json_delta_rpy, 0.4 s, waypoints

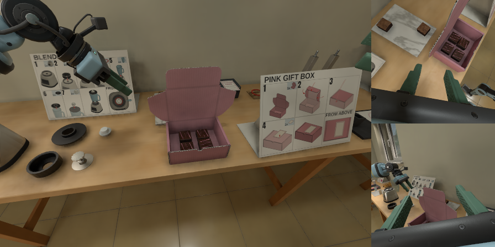R 453 -296 406, 64 77 7, 75 -64 15, 85. L 593 181 265, 31 -48 -82, -86 -50 -3, 44. Base. Head 0 43. Camera 204 0 476, 73 0 -68, 0 -100 0

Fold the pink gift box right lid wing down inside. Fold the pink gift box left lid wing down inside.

{"right": {"position": {"x": 37.4, "y": 25.2, "z": -0.3}, "rotation": {"roll": -11.0, "pitch": -7.7, "yaw": 11.3}, "grip": 0.62}, "left": {"position": {"x": 27.7, "y": -19.5, "z": -25.3}, "rotation": {"roll": 2.4, "pitch": 2.7, "yaw": -15.7}, "grip": 0.35}, "base": {"forward": 0.1, "left": 0.2, "turn_left": 0.0}, "head": {"pan": -0.1, "tilt": 0.0}}
